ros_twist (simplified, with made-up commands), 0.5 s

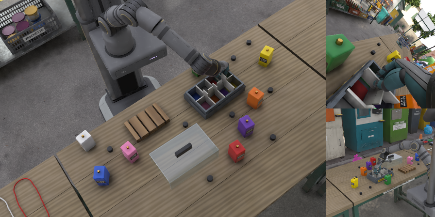R 478 288 64, 3 3 -100, -20 98 2, 0, tips 13 33 104, 20 45 105, 5 45 105. Base. Camera 1204 -217 1285, -50 16 -85, 46 88 -10

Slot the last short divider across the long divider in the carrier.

twist: {linear: {x: 0.000, y: -0.001, z: -0.030}, angular: {x: 0.00, y: 0.00, z: 0.00}}
gripper: {position: 0.000}
thumb: {thumb_x: 0.000, thumb_y: 0.000, thumb_z: 0.000}
index: {index_x: 0.000, index_y: 0.000, index_z: 0.000}
middle: {middle_x: 0.000, middle_y: 0.000, middle_z: 0.000}
cmd_vel: {linear: {x: 0.000, y: 0.000}, angular: {z: 0.000}}
